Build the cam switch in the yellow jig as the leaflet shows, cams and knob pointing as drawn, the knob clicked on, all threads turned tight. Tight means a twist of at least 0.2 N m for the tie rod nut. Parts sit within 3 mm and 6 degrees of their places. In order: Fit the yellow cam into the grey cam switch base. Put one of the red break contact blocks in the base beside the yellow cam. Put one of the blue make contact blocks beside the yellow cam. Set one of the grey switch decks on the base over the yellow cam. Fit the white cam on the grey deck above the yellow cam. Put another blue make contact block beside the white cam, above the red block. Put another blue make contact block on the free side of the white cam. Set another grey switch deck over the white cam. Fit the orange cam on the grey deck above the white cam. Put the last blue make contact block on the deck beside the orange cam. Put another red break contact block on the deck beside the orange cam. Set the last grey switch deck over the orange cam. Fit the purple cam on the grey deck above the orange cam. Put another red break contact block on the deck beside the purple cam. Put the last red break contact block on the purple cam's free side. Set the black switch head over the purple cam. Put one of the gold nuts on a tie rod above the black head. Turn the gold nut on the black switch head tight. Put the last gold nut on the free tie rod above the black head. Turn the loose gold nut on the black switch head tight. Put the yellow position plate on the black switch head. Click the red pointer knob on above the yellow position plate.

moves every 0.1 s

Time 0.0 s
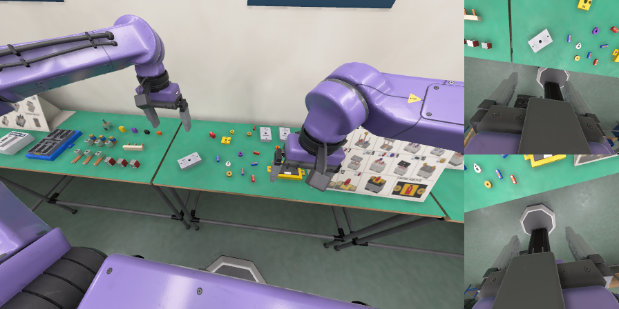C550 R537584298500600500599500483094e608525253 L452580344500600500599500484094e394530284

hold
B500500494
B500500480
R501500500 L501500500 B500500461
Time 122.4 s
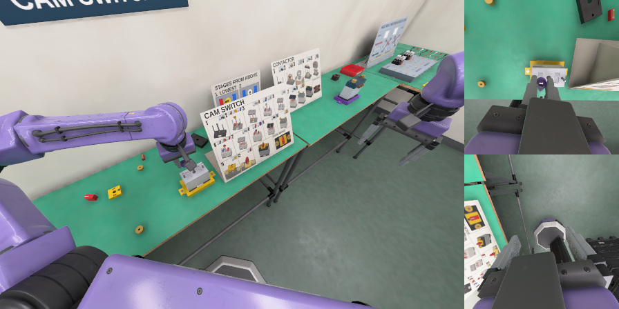C550 R605585322500600500565500424094e624541241 L456609330490598518589500545020e387546288

L517510505500488499500
L508510502
L503506500
hold
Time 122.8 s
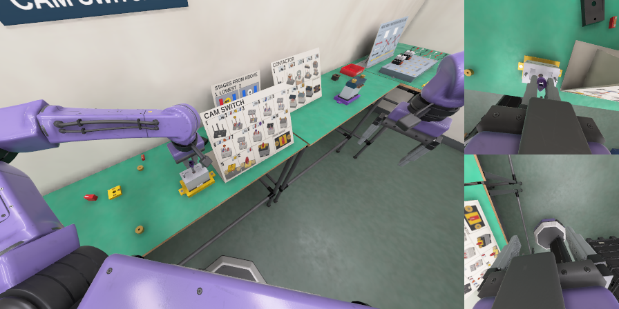C550 R605585322500600500565500424094e624541241 L462612332488598517581500558020e391543292

hold
L500500500
hold
hold
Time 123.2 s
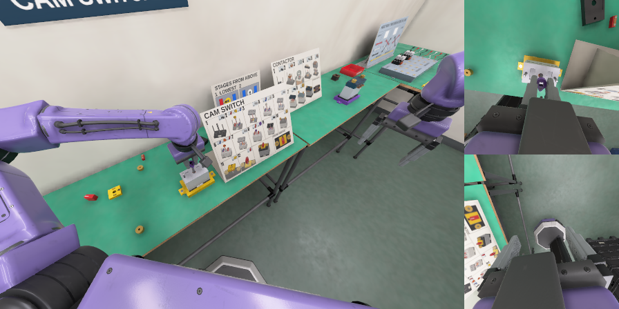C550 R605585322500600500565500424094e624541241 L462612332488598517582500558020e391543292

hold
hold
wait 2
L500502500500499500500
L500503500
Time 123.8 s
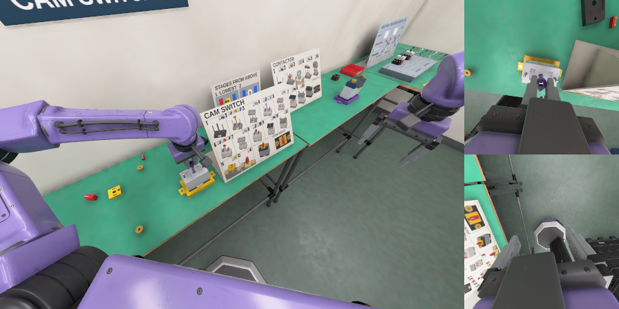C550 R605585322500600500565500424094e624541241 L462612332488598517581500558020e392544292

L500504500
L500505500500499500500
L500505500
L500505500
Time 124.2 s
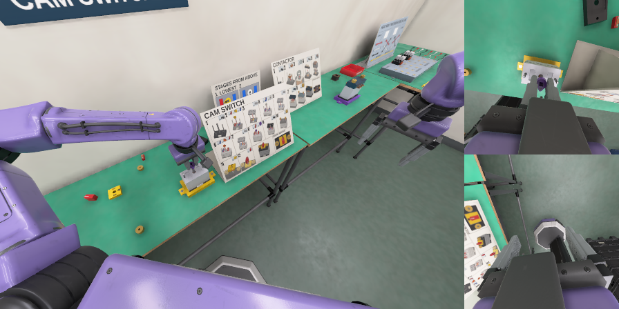C550 R605585322500600500565500424094e624541241 L462614332488598517581500559020e392544293

hold
hold
hold
hold
L500511500
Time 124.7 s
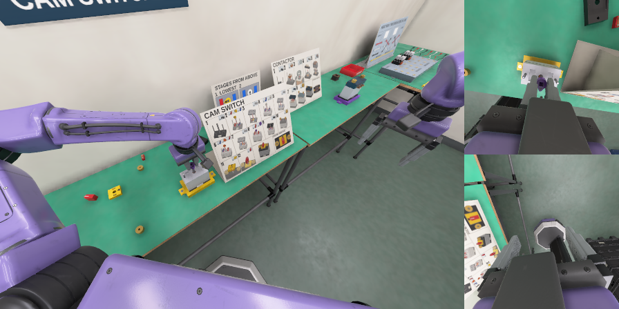C550 R605585322500600500565500424094e624541241 L462615332488598517581500559020e392544293

L500522500
L500527500
L500523500
L500514499
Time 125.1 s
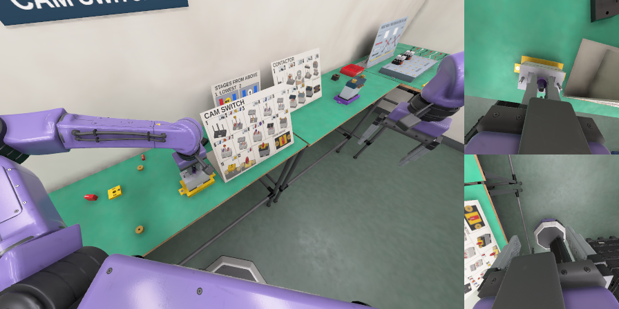C550 R605585322500600500565500424094e624541241 L462623332488598516581500559020e393546295

hold
hold
L500500500
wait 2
L500500500500500500510
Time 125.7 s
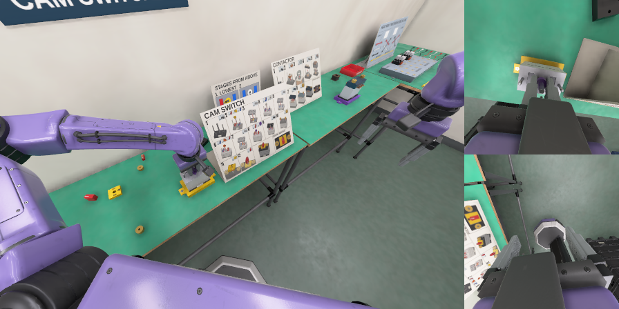C550 R605585322500600500565500424094e624541241 L462624332488598517581500559020e393547295

hold
hold
hold
L500494500
L500483500e498496496
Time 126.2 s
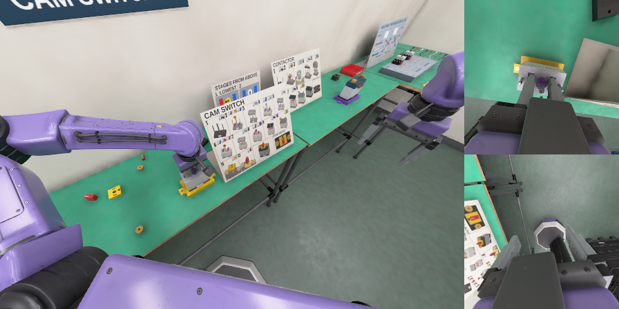C550 R605585322500600500565500424094e624541241 L462623332488598517581500559030e393546295

L499472500e497494493
L497465501500501500500
L490471505498507499500
L480484513494516497500
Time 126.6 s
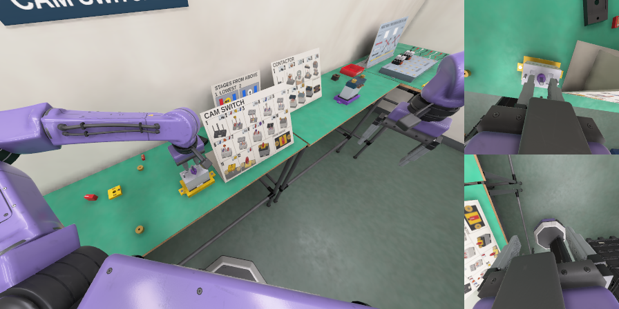C550 R605585322500600500565500424094e624541241 L461613332489598517582500557030e391544292

L467503520488527495513
L457517526482538493500
L452525529479545494500e486533498
L449525532477549496500e500523510
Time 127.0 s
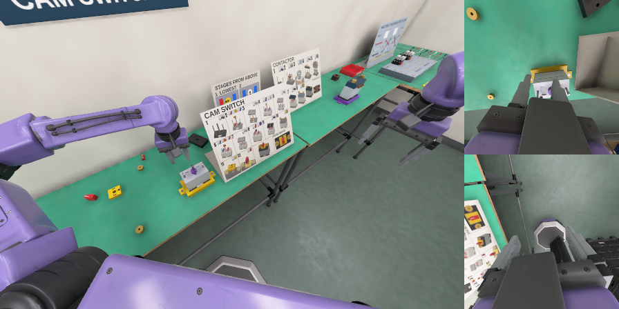C550 R605584322500600500565500424094e624541241 L449616340499600501598501522043e383554289

L449523534477550500500e514513522
L448520536477551504500e525508531
L447519538477551507500e534508537
L446517540478551511500e539511538
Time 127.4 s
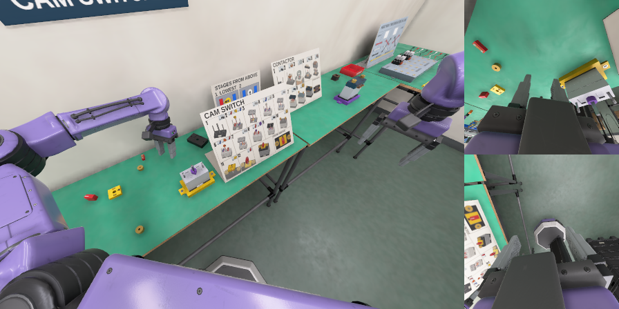C550 R605585322500600500565500424094e624541241 L430624352490596475593500463043e389558297

L446515542481550514500
L448513542484549516500
L456510537487542516500
L466508529491533514500
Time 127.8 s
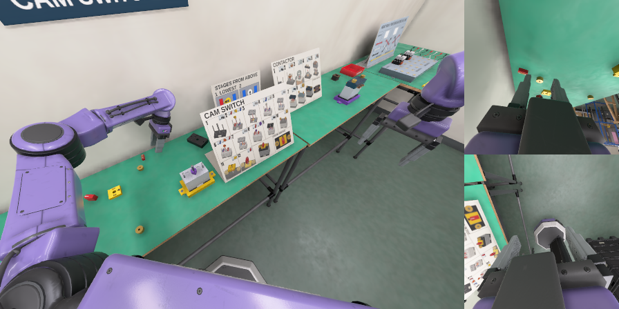C550 R605585322500600500565500424094e624541240 L413629366459586470559499419043e402563308

L479504519495521510500
L489502510
hold
L500500501501502501500
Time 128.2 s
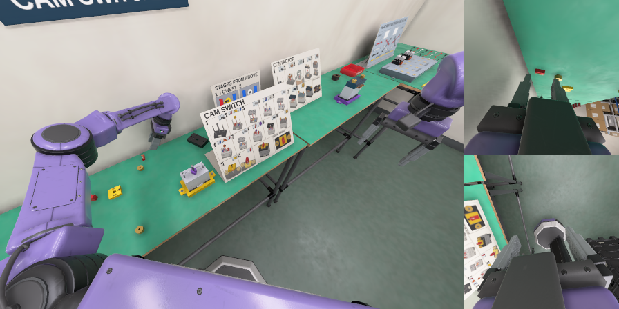C550 R605584322500600500565500424094e624541241 L407630371447581474543499410043e405566310

hold
hold
hold
hold
L492502497
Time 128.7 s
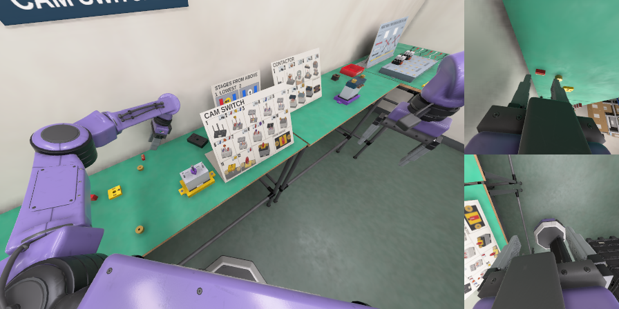C550 R605585322500600500565500424094e624541241 L407630371447581475542500409043e405566310

L484504493e486505493
L476506490
L472508488500501500500
L471510487
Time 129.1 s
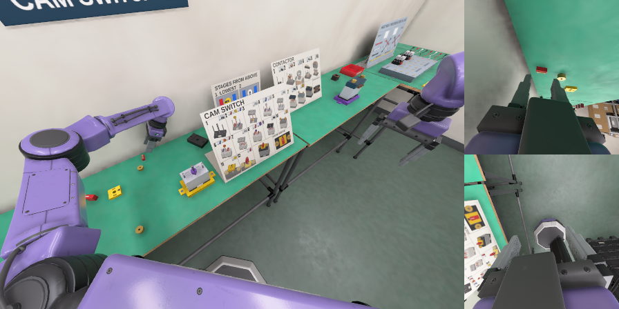C550 R605585322500600500565500424094e624541241 L402632369446581475542500409043e399567306

L473512487
L478518490
L484523493
L492523496
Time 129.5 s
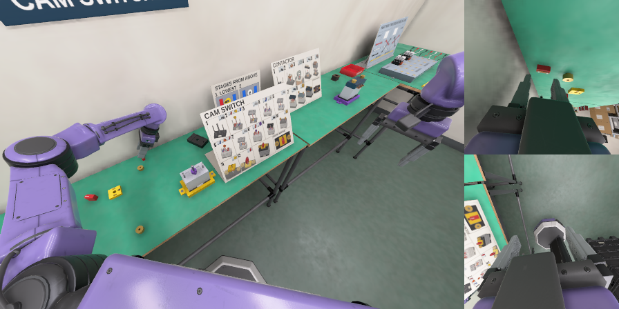C550 R605585322500600500565500424094e624541241 L392638365446581476541500409043e394569303

L496519498
L499511499
hold
L501501500
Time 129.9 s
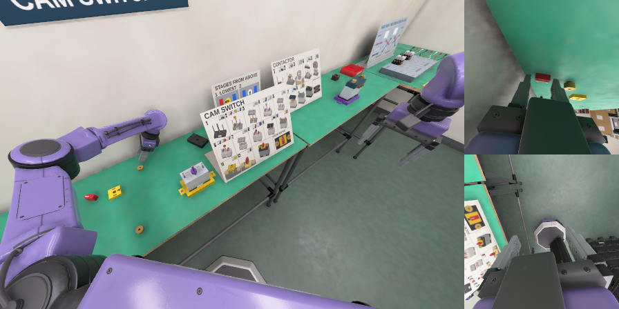C550 R605585322500600500565500424094e624541241 L391643364446581476541500409043e394571303

hold
L500500500500500500460
L500500500500500500460
L500500500500500500469
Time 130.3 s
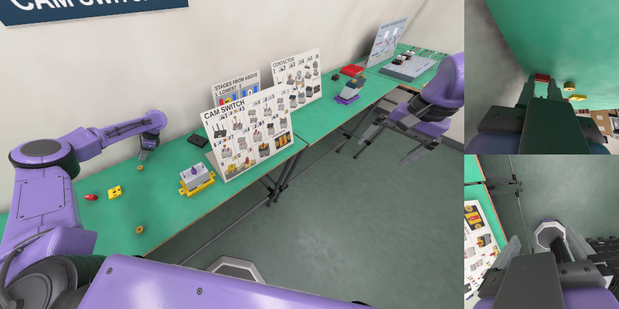C550 R605585322500600500565500424094e624541241 L391643364446581476541500409029e394571303

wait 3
L500487500e497499498
L502474499
L510459493500499500500
L521452485500498500500
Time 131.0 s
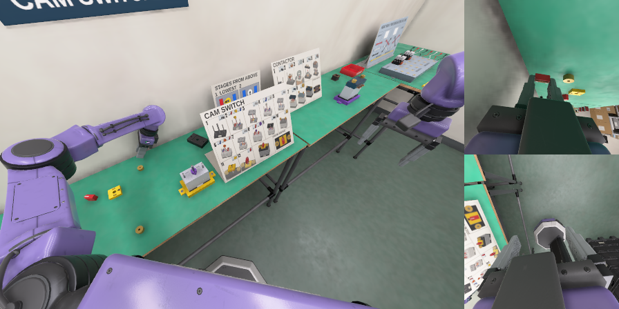C550 R605585322500600500565500424094e624541240 L393636363446581476541500409029e392569301

L537454474500497500500
L550463464499495500500
L560473457499494500500e505473498
L564480455499493500500
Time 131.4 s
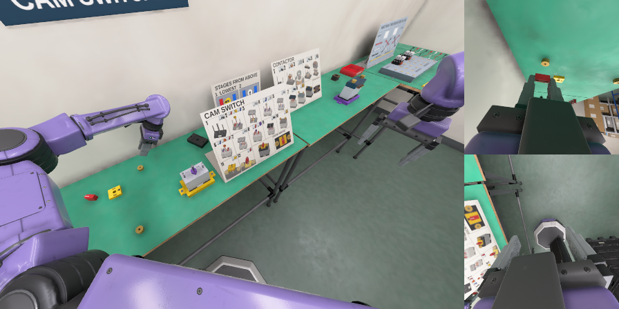C550 R605585322500600500565500424094e624541241 L405623355447581475544501410029e392559299

L567483455499493500500
L568484456499493500500
L570483459499493500500e531469510
L571482462499493500500e536471512
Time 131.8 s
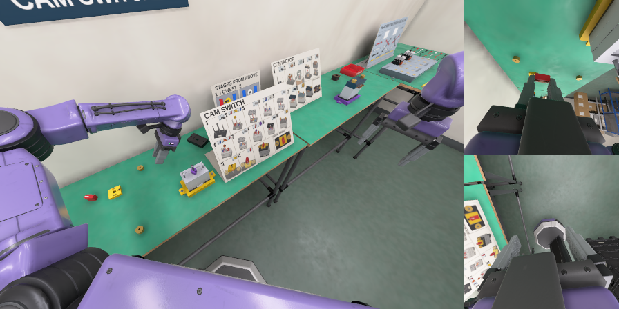C550 R605584322500600500565500424094e624541241 L430616339449581471552501414029e398548301

L569484468499494500500e540475513
L565488473499494500500e541480513
L550502480
L533515487499497500500
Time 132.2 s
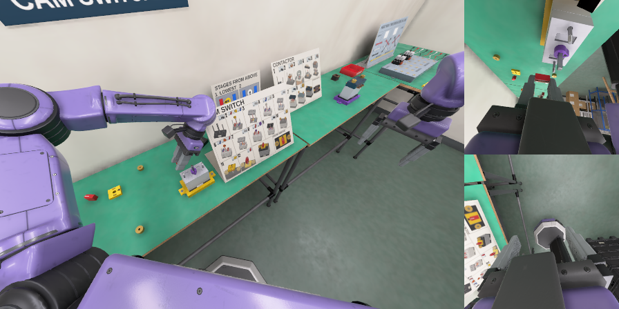C550 R605585322500600500565500424094e624541241 L452612329451580467557501418029e411541305

L516524493
L506525497
L501518499
hold
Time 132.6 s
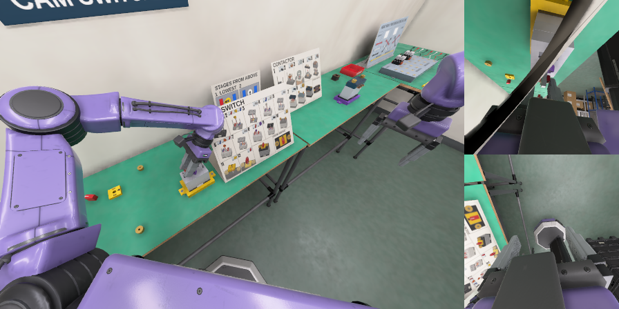C550 R605585322500600500565500424094e624541241 L456619327451580466558500418029e415545308

hold
hold
hold
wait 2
L500501500
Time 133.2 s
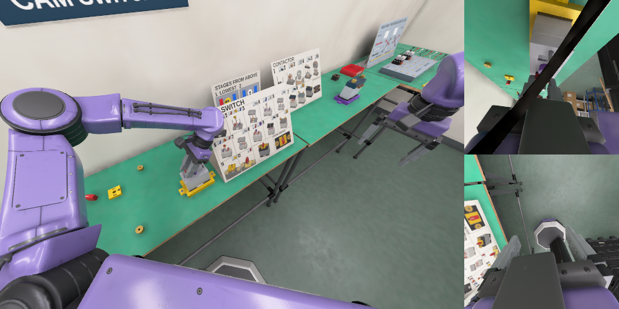C550 R605585322500600500565500424094e624541241 L456621327451580466558500418029e415545308

L501503500
L501505499
L501505500
L500505500
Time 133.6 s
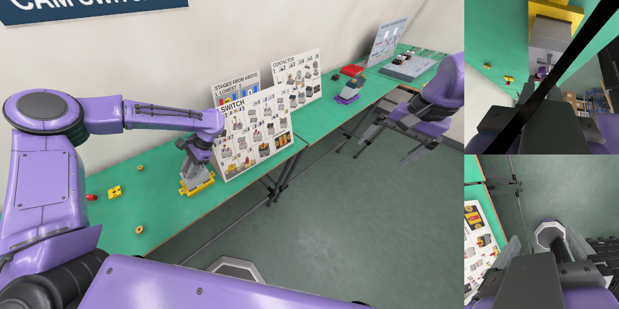C550 R605585322500600500565500424094e624541241 L456622327451580466558500418029e415546309

L500505500
hold
hold
hold
L500501500500500500510
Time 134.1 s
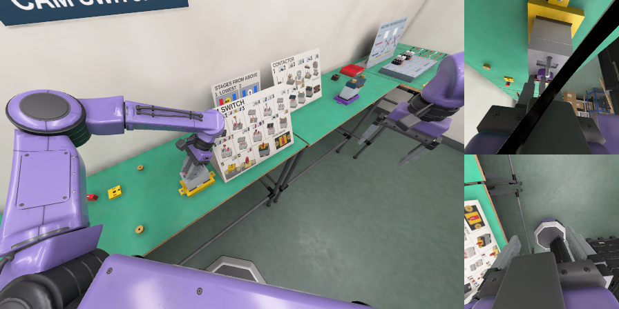C550 R605585322500600500565500424094e624541241 L457623327451580466558500418029e415546309

L500498500500500500509e498502500
L500487500e497496497
L500473500
L500460502502499497500
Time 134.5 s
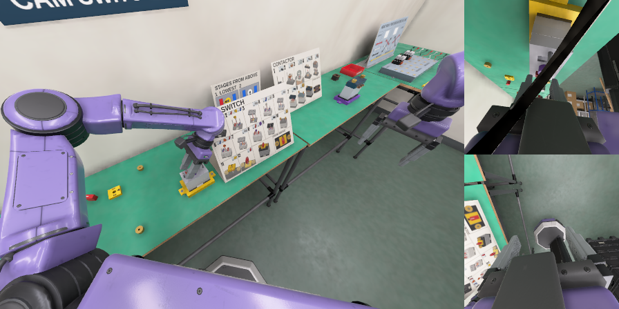C550 R605585322500600500565500424094e624541240 L456621327451580466558500418038e414545308

L499457507505498493500
L498472522513494483500
L497495539521491474505e449525484
L497521556527488467500
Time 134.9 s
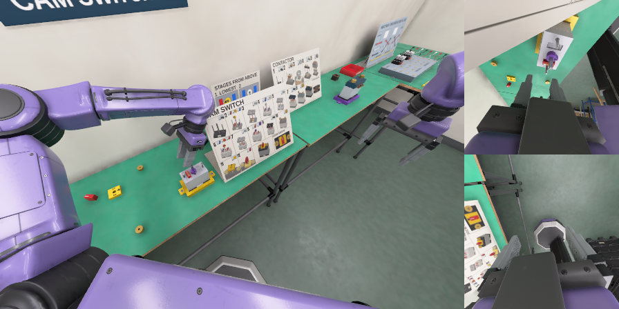C550 R605585322500600500565500424094e623541241 L456609332463588472561500421038e405543303

L497537568532487464500
L503542576535487464500
L511539580537487466500e468547485
L519531577533489472500e485538495
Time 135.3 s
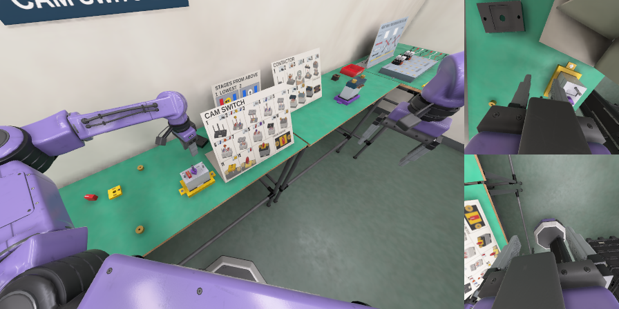C550 R606584322500600500565500424094e624541241 L458622357509599509574500433043e390560297

L523525571527491478500
L524520561518495486500
L523517551
L523514544
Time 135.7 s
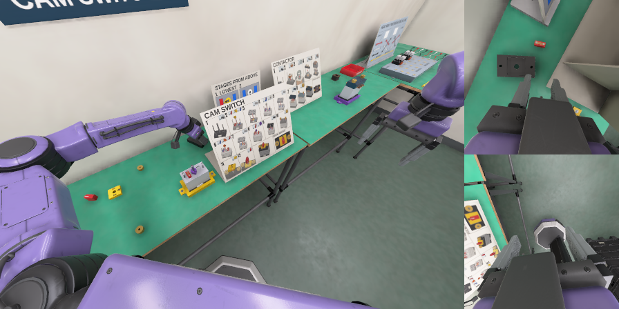C550 R605584322500600500565500424094e624541241 L465629379526591533579500439043e393567301

L523513540
L523512539
L522512538e539512523
L519511534
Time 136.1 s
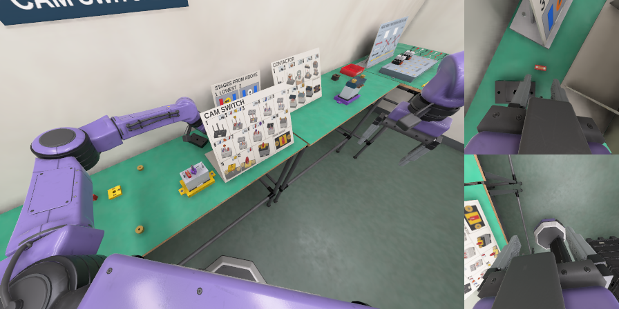C550 R605584322500600500565500424094e624541241 L472633393527590534579500439043e405569310

L515510527
L510506517
hold
hold
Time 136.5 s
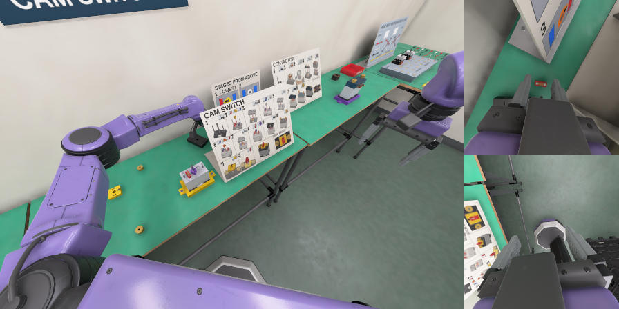C550 R605584322500600500565500424094e624541241 L476636400527590534579500439043e413572314

hold
hold
hold
hold
L500508499
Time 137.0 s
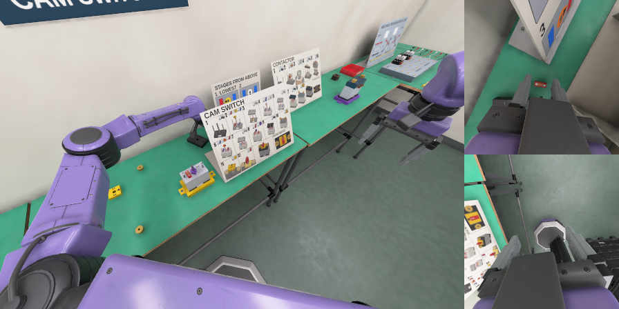C550 R605584322500600500565500424094e624541241 L476636400527590535579500439043e413572314

L500517499
L500522498
L500519499500501500500
L500512499
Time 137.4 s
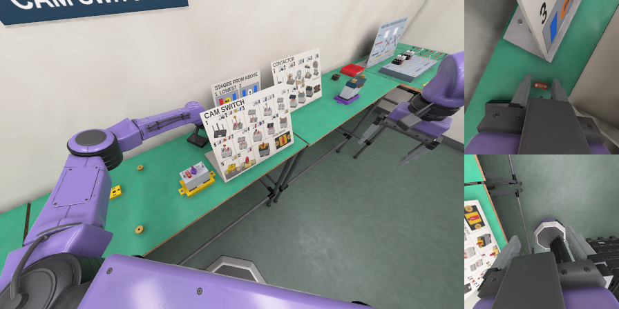C550 R605584322500600500565500424094e624541241 L476642400527590534579500438043e414574314

hold
hold
hold
L500500500500500500460
L500500500500500500460
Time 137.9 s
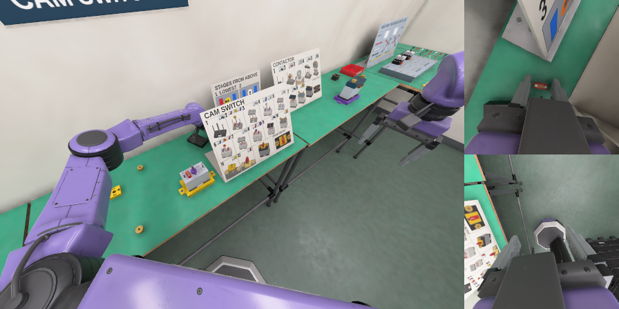C550 R605584322500600500565500424094e624541241 L476643400527590534578500438037e414574314

L500500500500500500463
hold
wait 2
L500490500
L499479499e495492498
